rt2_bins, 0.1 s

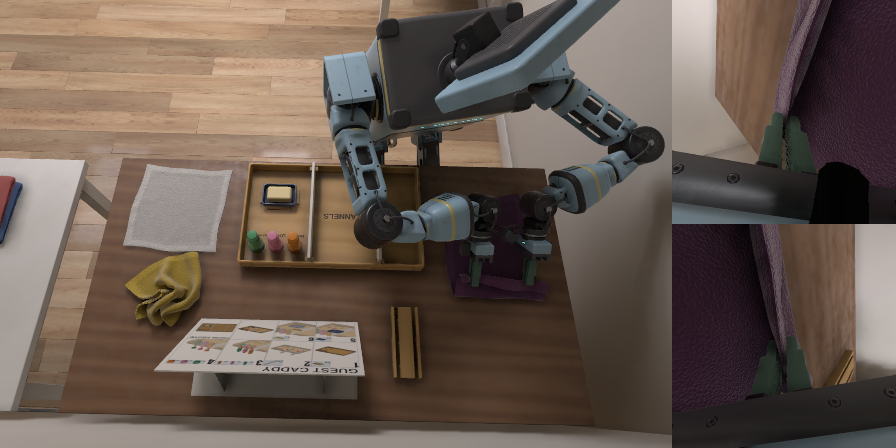R 528 25 27, 77 -16 -62, 61 -11 79, 7. L 554 170 35, 77 -14 -62, -60 13 -79, 5. Base. Camera 764 -419 1157, -38 8 -92, 18 98 1

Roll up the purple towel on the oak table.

0 128 128 128 128 128 128 208 128 128 128 128 128 128 208 128 128 128
